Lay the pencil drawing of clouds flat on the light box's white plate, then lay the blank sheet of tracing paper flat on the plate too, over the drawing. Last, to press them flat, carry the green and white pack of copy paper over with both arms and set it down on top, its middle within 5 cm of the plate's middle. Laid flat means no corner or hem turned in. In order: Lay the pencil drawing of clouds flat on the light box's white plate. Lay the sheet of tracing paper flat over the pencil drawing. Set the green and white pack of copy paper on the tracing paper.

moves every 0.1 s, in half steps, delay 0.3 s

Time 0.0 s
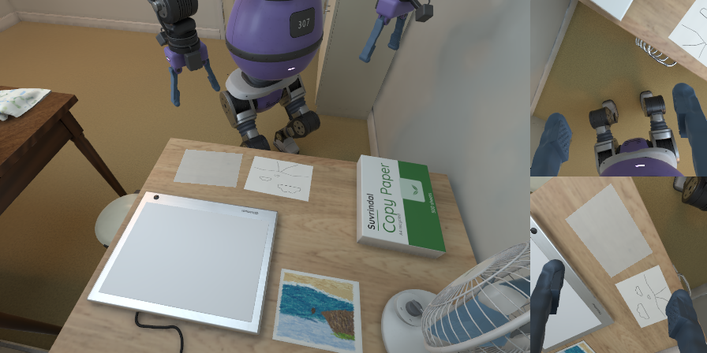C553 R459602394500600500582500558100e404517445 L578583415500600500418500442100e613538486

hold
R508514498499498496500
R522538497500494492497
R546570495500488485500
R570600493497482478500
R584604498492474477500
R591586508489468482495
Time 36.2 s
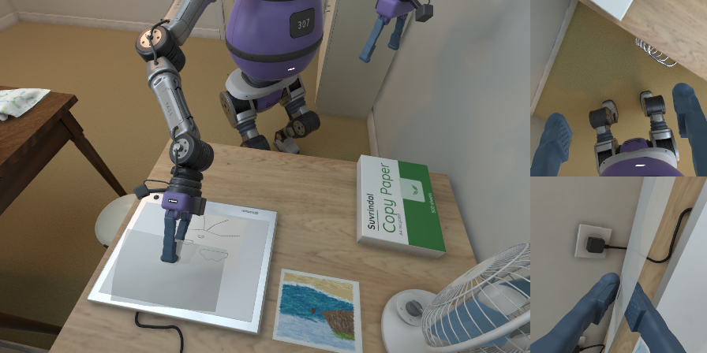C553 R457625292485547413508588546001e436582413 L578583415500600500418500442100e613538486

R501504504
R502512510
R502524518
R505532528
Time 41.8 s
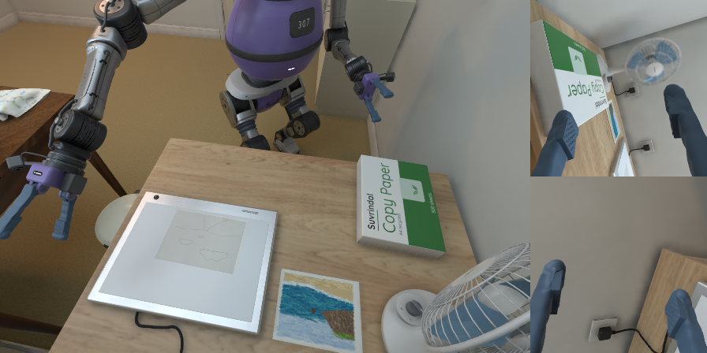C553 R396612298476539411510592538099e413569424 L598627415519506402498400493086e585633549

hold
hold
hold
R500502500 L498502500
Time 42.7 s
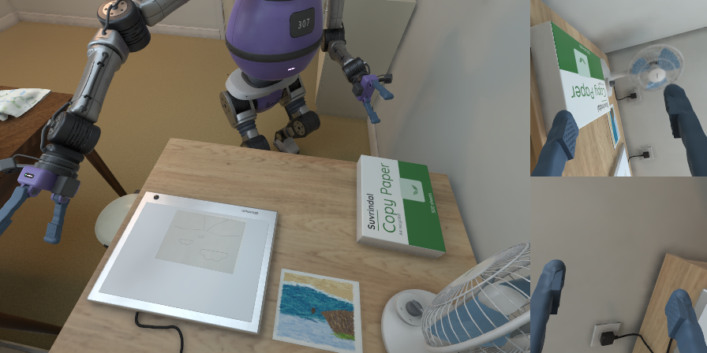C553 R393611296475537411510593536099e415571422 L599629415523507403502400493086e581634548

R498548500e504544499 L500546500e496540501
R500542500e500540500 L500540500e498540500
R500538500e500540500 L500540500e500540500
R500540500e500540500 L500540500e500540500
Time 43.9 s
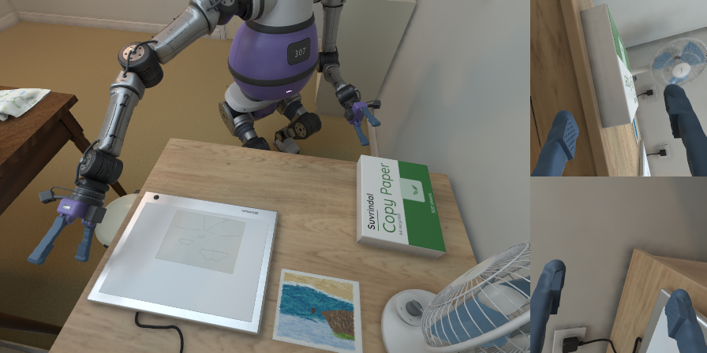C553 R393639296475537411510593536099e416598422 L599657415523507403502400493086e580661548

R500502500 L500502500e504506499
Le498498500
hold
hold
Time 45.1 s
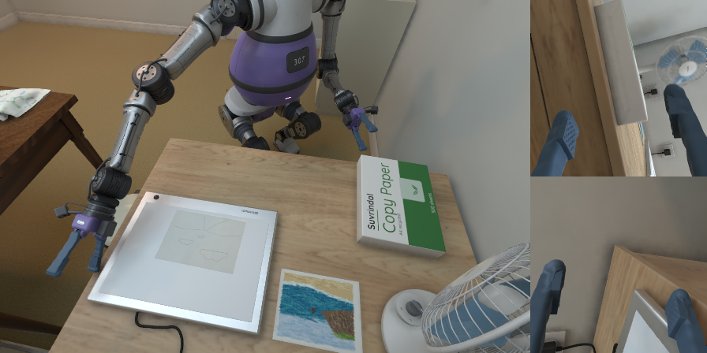C553 R394653294475537411510593536099e422609419 L599662415523507403502400493086e581668548

R525498535505506497500
R530500536505506495500
R532500535505504495500
R529496532506504492500
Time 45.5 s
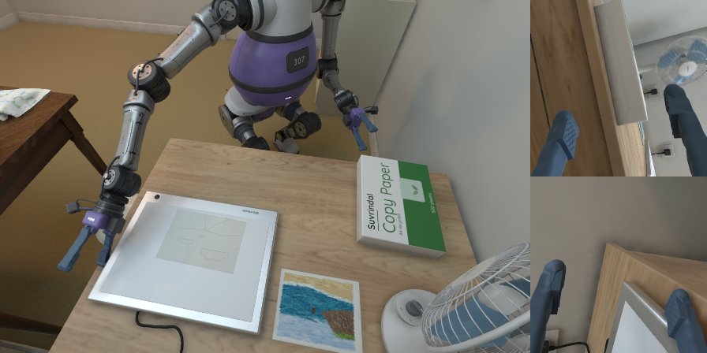C553 R396655299471539413511592538098e416610424 L599662415523507403502400493086e581668548

R518478522
R513458511
R529444501
R552452495501498498500
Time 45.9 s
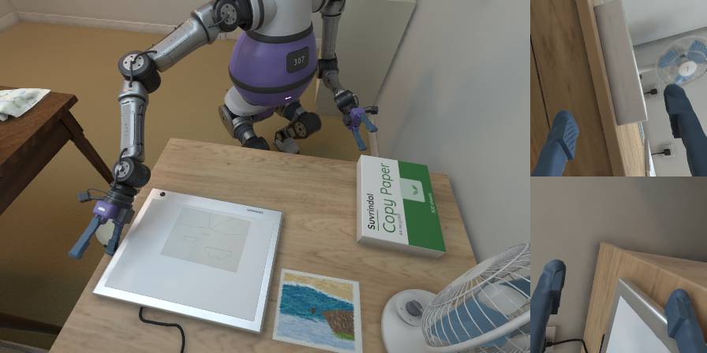C553 R399654306467542415513591540098e409604428 L599662415523507403502400493086e581668548

R583476487500494498500
R609492483498492500500
R623502482498492500500
R623500482498494500500
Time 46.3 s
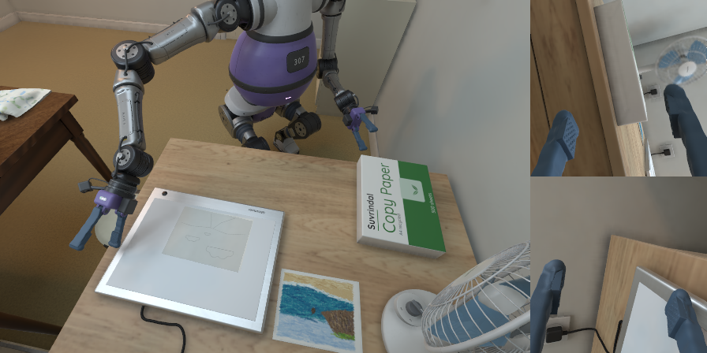C553 R406644306469543415515590541099e407598429 L599662415523507403502400493086e581668548

R621498482498494500500
R623500482498492500500
R623500482496492501500
R623500482496492501500
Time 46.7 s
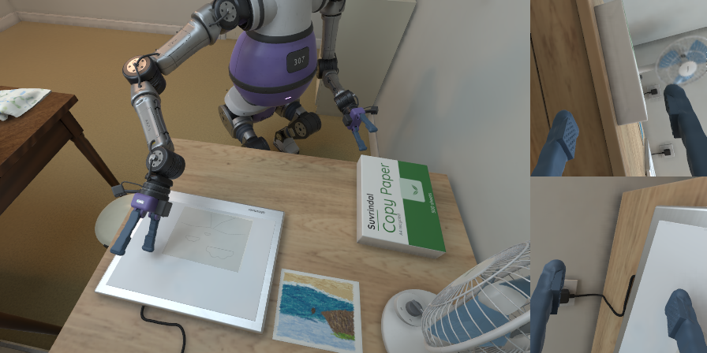C553 R431643303474542413512591541099e415608424 L599662415523507403502400493086e581668548

R621502482498492500500
R621500482498492500500
R621500482498492499500
R623500482498492499500
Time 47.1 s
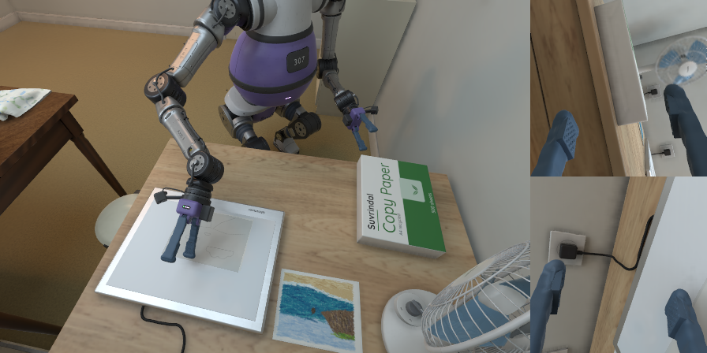C553 R459643299478541411509591540099e430617417 L599662415523507403502400493086e581668548

R623500482498492500500
R622498484496492501500
R616500485496492501500
R608500485498492500500
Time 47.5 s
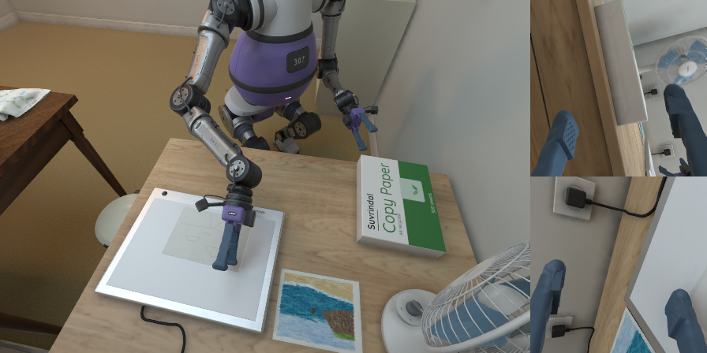C553 R485643294484540410507592539099e450622411 L599662415523507403502400493086e581668548

R581500488
R550498494500496500500
R522500497
R506500499
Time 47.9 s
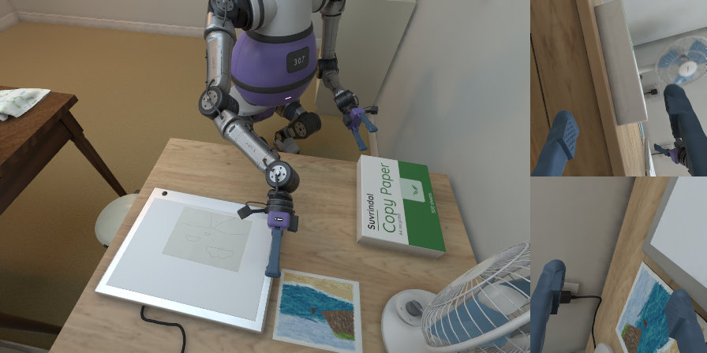C553 R511643291489538408504593537099e472620408 L599662415523507403502400493086e581668548

hold
hold
R491510490496494499500
R484520479492488500500
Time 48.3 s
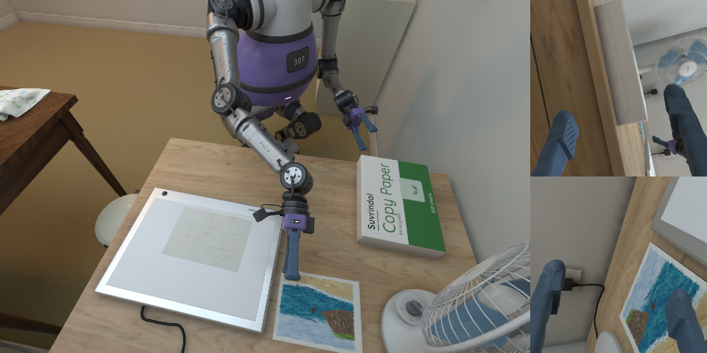C553 R518643290490538408504593538099e479617407 L599662415523507403502400493086e581668548

R477532473492484500500
R479538474492484500500
R482538486494490500500
R489530499
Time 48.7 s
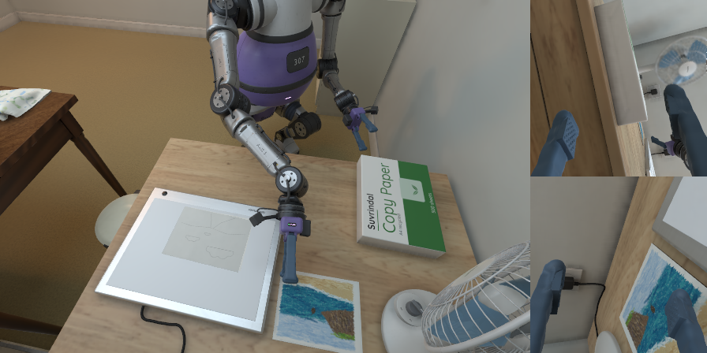C553 R516645288494535406502594535099e478618407 L599662415523507403502400493086e581668548

R485518506500498500500
R480508511
R473506523502500501500
R471508534505500505500
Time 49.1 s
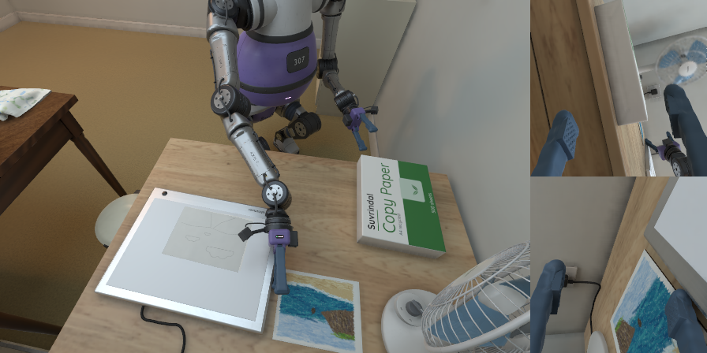C553 R512652284502531405500595531099e478619408 L599662415523507403502400493086e581668548

R467508541508498506500
R468508545508498506500e420512510
R468508547508498506500
R470506547508498508500
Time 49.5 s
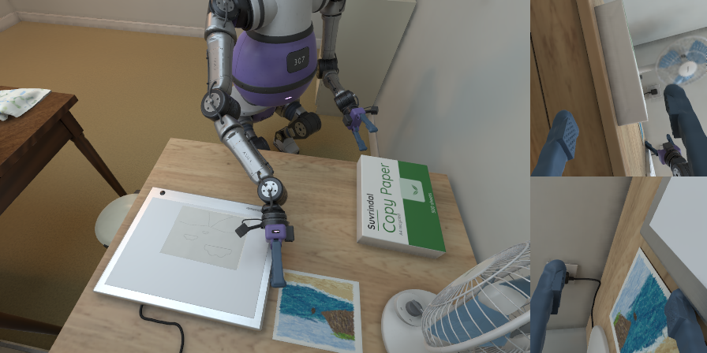C553 R511652288504531405501595531098e469624409 L599663415523507403502400493086e581668548

R470506547508498508500
R472504546508498506500
R475502541508498506500
R479498538508498506500
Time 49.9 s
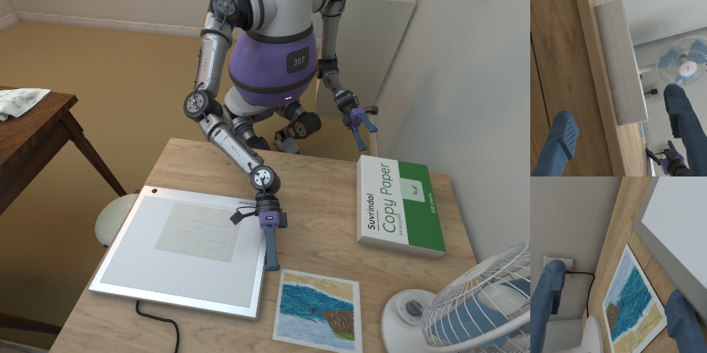C553 R508653298507534406500594534098e454626412 L599663415523507403502400493086e581668548

R487480524
R494462510
R480448495501502506500
R455452484501504504500
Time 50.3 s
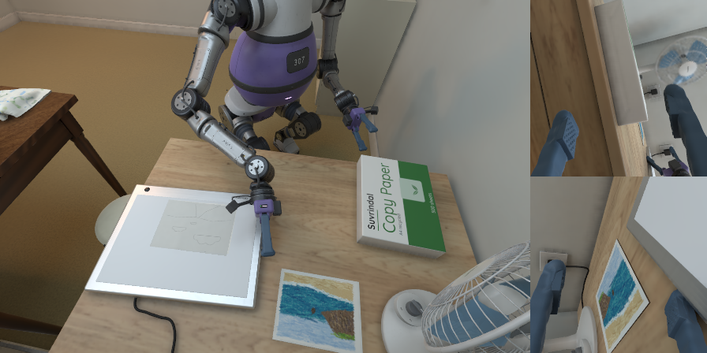C553 R506653306510537408499593537098e445626415 L599663415523507403502400493086e581668548

R423472472500506502500
R400488463498508500500
R389498460496508501500
R387498460496508501500
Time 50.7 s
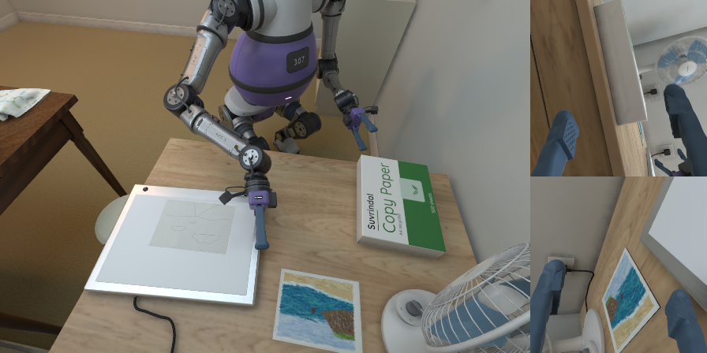C553 R500644306507538408497593538099e440622414 L599662415523507403502400493086e581668548

R387498460496508501500
R387500460496510499500
R387498460496510499500
R389498460496508501500
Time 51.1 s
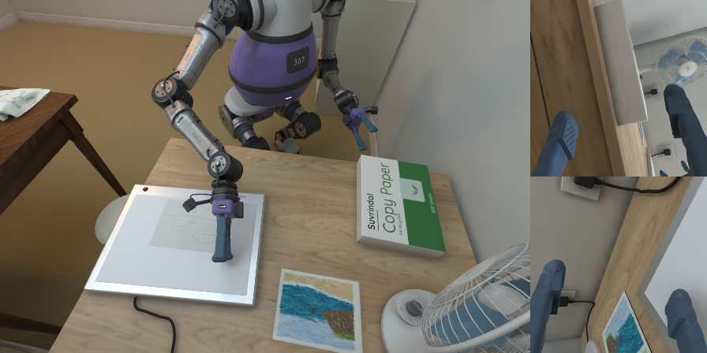C553 R477643297501536407499593536099e432618416 L599662415523507403502400493086e581668548

R393498461496508501500
R403500467496508501500
R428498475496506501500
R455498484498504500500
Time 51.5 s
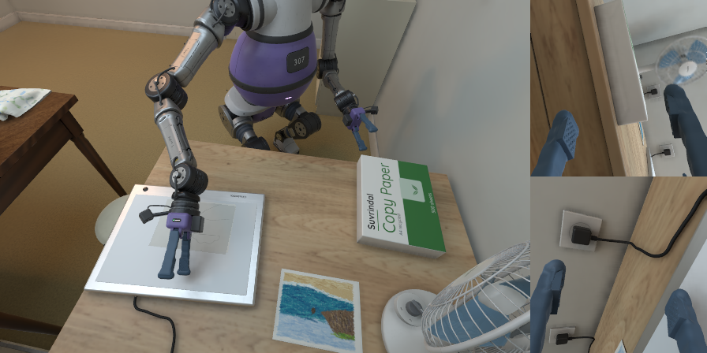C553 R452642288495533406502594533099e430615416 L599662415523507403502400493086e581668548

R480500493
R495500497
hold
hold
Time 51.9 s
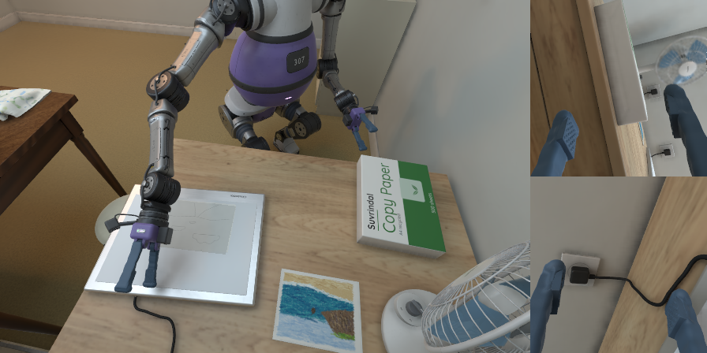C553 R436642283491531405503595531099e432613414 L599662415523507403502400493086e581668548

hold
R500500500
R486500503500502498500
R463500509500504500500
R435502518500504500500
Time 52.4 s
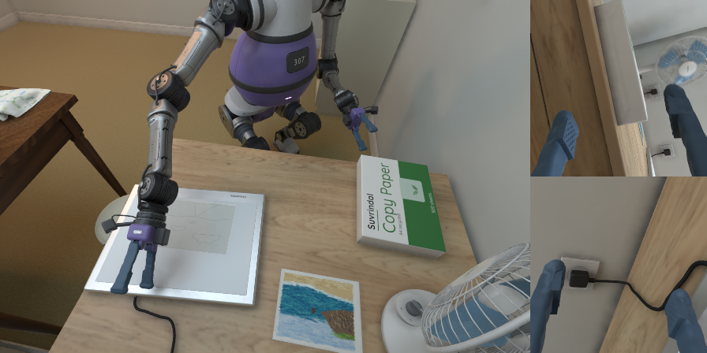C553 R435642282491531405503595531099e432613413 L599662415523507403502400493086e581668548

R406502528500506500500
R390502532500508500500
R386502533500508500500
R388502532500508500500
